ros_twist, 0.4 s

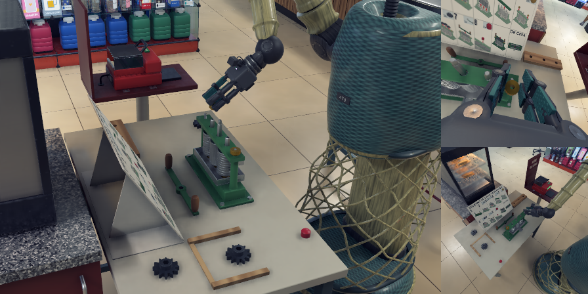R 642 -126 217, 73 -20 -65, -26 -97 0, 27. Base. Camera 1485 1159 969, -48 -71 -51, -84 54 4

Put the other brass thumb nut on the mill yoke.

twist: {linear: {x: 0.018, y: -0.004, z: -0.004}, angular: {x: 0.02, y: 0.03, z: 0.00}}
gripper: {position: 0.015}
cmd_vel: {linear: {x: 0.000, y: 0.000}, angular: {z: 0.000}}
